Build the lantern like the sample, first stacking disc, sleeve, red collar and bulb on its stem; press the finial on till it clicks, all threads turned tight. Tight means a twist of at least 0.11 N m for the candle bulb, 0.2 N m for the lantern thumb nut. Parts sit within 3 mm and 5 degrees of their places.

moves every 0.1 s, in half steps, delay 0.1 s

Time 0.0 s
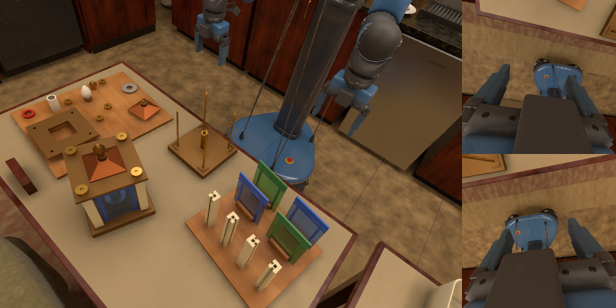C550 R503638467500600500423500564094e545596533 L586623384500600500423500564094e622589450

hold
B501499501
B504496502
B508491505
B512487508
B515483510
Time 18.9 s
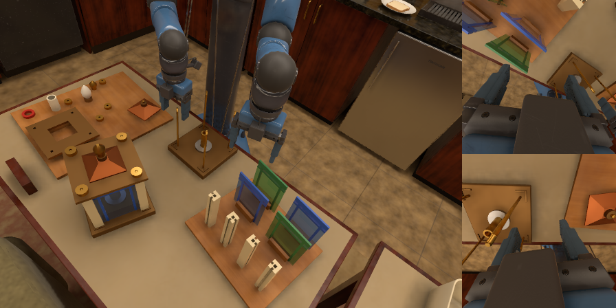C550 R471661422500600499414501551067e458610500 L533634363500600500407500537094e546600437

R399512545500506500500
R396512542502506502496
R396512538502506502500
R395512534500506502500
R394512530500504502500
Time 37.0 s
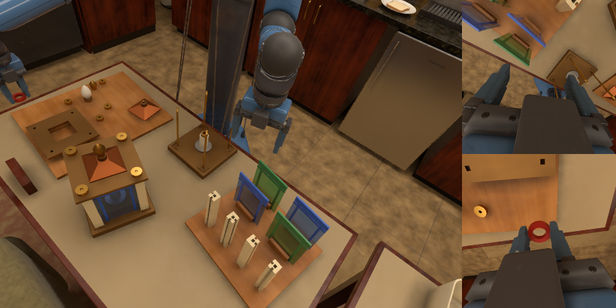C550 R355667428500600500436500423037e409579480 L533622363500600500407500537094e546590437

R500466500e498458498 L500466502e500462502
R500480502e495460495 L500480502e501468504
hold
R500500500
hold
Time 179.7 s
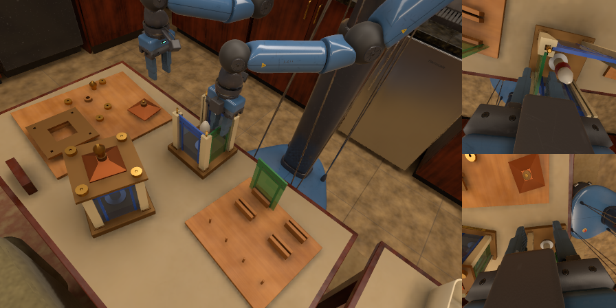C550 R467639436499600500557500582044e537591474 L514647394494600493425500566028e596582411

R565506441502436503500 L553450453502500499500
R573506432500426504500 L576476432
R577506427500422504500 L588492422502500496500
R577508427500420504496 L590498421
R579508426499420506500 L591500423501498497500
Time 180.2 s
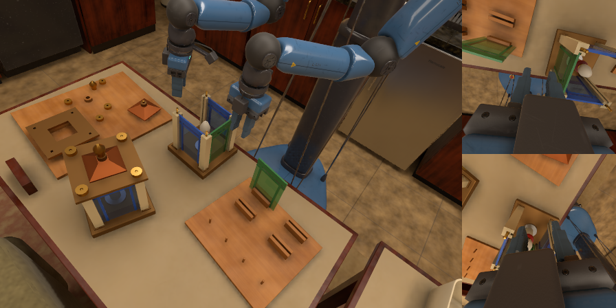C550 R486641418495600500495500600038e547593472 L531638378495600495425500566028e611589407

R579508426499420506500 L591502423501498497500
R577508427496420505500 L589502424503500498500
R580508427495420503496 L590500421
R582508426495420503500 L590500421501500497500
R581508425495420503500 L588502422
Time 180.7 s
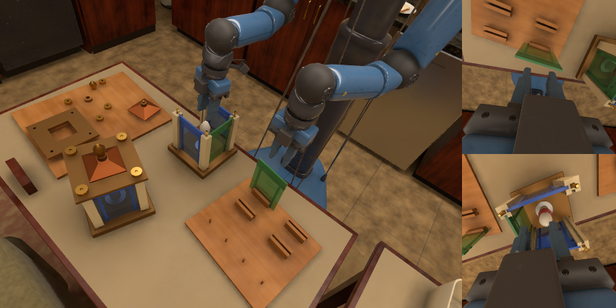C550 R508643398492599492427500568035e553593470 L556638357496600497425499566028e624592403

R581508425494420501500 L588502422501500497500
R581506425496420500497 L591500423502500496500
R581506425496420500500 L590500421
R582508426493420500500 L587500421501500497500
R583508428492420498500 L588500422
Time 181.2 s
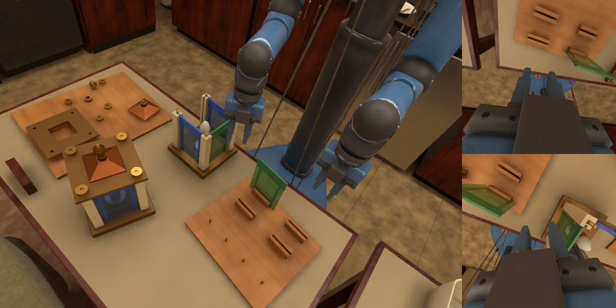C550 R532646375501599484400500491032e555591461 L583638333498600499425499566028e630593398

R579506433494424499497 L589500424501498497500
R568504442496436498500 L584500427
R553502453496448498500 L576498432501500497500
R537502468496462498500 L558500450
R522502479497476499500 L537498468
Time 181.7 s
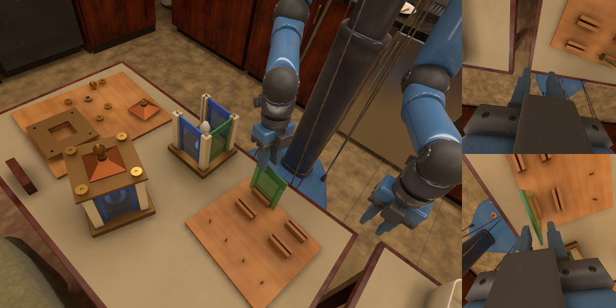C550 R549647360512598484421500439029e557586448 L605638315499600500424499565028e634590389

R511500491499488498500 L517498485
hold
hold
hold
hold
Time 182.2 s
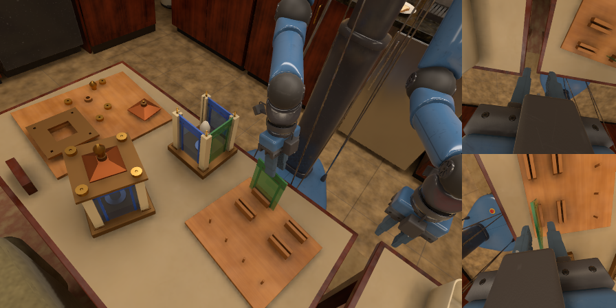C550 R550647359514598484424500435029e557585447 L607638313500600500424500565028e634590387

hold
R505516504
R507534507
R506550506
R501558502
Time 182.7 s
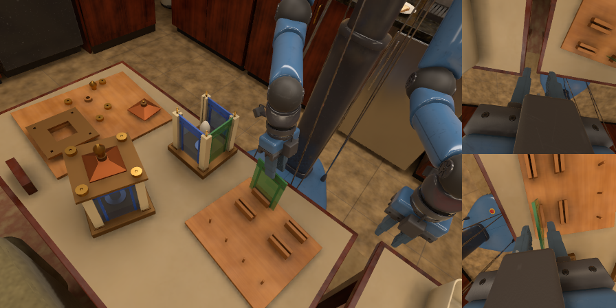C550 R551652360514598484424500435029e557585447 L607638313500600500424500565028e634590387

R500560500
R500560500
R500550500
R500536500
R500518500
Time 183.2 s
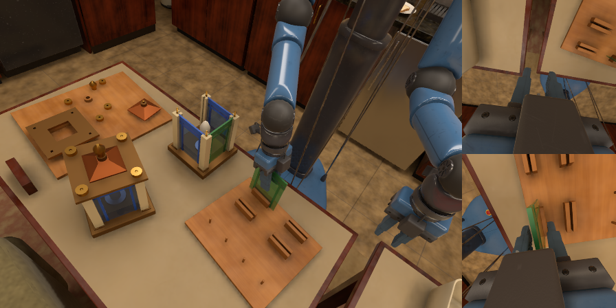C550 R552668360514598485424500435029e556583443 L607638313500600500424500565028e634590387

hold
hold
R498500501500500500472
R500500500
hold
hold
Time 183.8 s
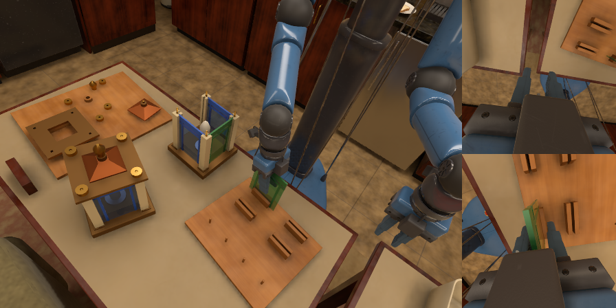C550 R552669360514598484424500435022e556582442 L607638313500600500424500565028e634590387

hold
hold
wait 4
R501498502
hold
hold
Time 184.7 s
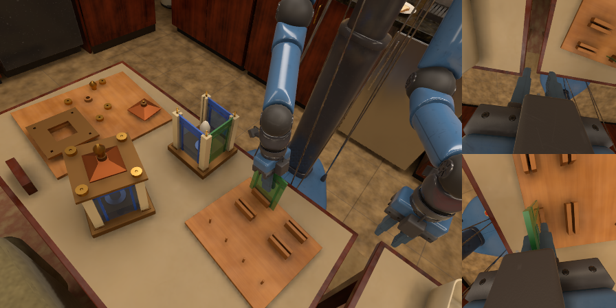C550 R552669360514598484424500435008e556583443 L607638313500600500424500565028e634590387

R501478502
R501456502
R498436504500502500500
R494422506500504500500
R487416513500508500500
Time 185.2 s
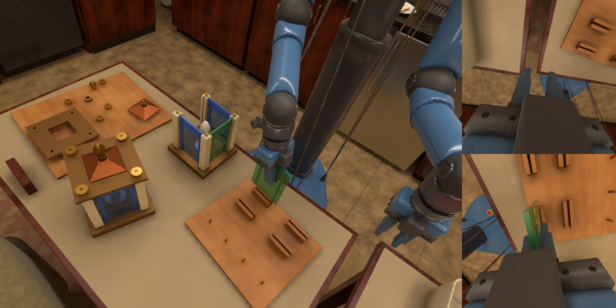C550 R551656360513598484423500436008e557586448 L607638313500600500424500565028e634590387

R479418520500516500500
R467422530500524500500
R454426540500530500500
R439434554502540499500
R429444565502550499500
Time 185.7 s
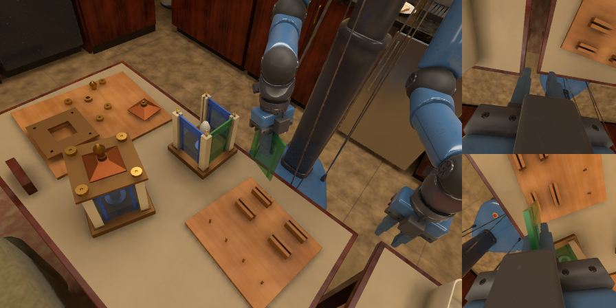C550 R538634372508598480408500462008e556590458 L607638313500600500424500565028e634590387

R421454570500554500500
R420460573500556500500
R418462574503556501500
R417464575503556501500
R417464575500558500500
